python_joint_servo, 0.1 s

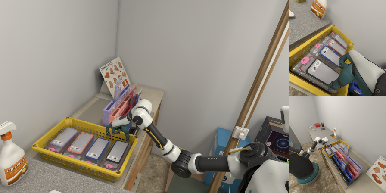R joints 40 23 98 22 -98 0, 574 -364 1003, 0 -5 -100, 100 3 0, 62, tips 15 -6 124, 21 42 64, 4 100 125, -10 38 59, -21 38 54. Torso joints 336. Base. Camera 328 382 1650, 17 -88 -45, -96 -25 13
arm.servo_j([0.703, 0.402, 1.703, 0.380, -1.704, -0.005])
arm.gripper.move(0.062)
arm.move_thumb(0.015, -0.006, 0.124)
arm.move_index(0.021, 0.042, 0.064)
arm.move_middle(0.004, 0.100, 0.125)
arm.move_ring(-0.010, 0.038, 0.059)
arm.move_little(-0.021, 0.038, 0.054)
torso.move(0.336)
base.move(0.000, 0.000, 0.000)

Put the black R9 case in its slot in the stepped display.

arm.servo_j([0.676, 0.221, 1.733, 0.169, -1.708, -0.102])
arm.gripper.move(0.063)
arm.move_thumb(0.015, -0.007, 0.124)
arm.move_little(-0.021, 0.037, 0.054)
